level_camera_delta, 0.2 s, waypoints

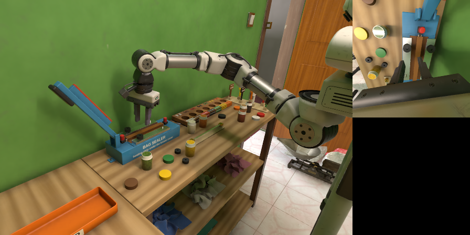R -114 358 739, -6 100 8, -90 -8 43, 34. Base. Camera 495, 2 42 91, 100 -4 0

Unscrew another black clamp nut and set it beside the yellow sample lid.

R455506520500522504500
